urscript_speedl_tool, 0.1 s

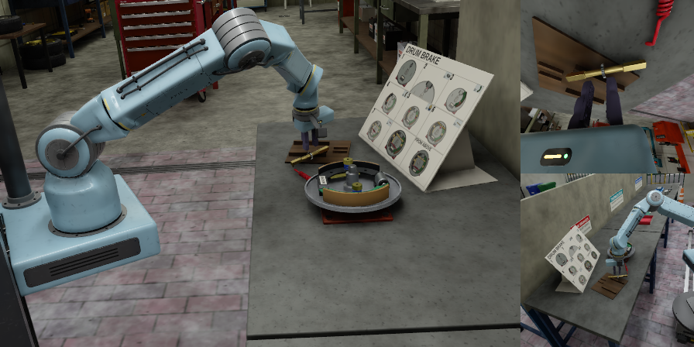R 92 524 1364, 2 98 19, -85 12 -51, 20. Base. Camera 580, -3 40 91, 100 7 0

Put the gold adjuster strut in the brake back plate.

speedl(in_tool([0.010, -0.006, 0.054, 0.00, 0.00, 0.00]), a=5)
rq_move(185)
set_base([0.000, 0.000, 0.00])
